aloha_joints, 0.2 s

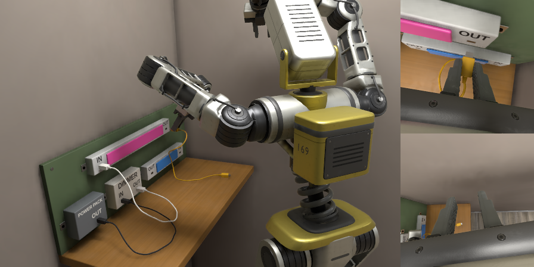R joints 154 7 -99 73 -73 114 91, 393 -65 565, 54 -39 -75, -59 -81 0, 34. L joints 122 33 -126 99 -101 79 108, 540 243 222, 41 41 -81, 70 -71 0, 18. Torso joints 449. Base. Camera -738 595 614, 90 -32 -31, -35 -94 -5
[2.130, 0.569, -2.197, 1.731, -1.760, 1.376, 1.882, 0.16, 2.682, 0.115, -1.721, 1.269, -1.267, 1.991, 1.583, 0.31, 0.449, 0.000, 0.000, 0.000]

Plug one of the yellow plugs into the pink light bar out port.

[2.128, 0.569, -2.197, 1.725, -1.759, 1.375, 1.877, 0.00, 2.682, 0.115, -1.722, 1.268, -1.267, 1.991, 1.583, 0.31, 0.449, 0.000, 0.000, 0.000]
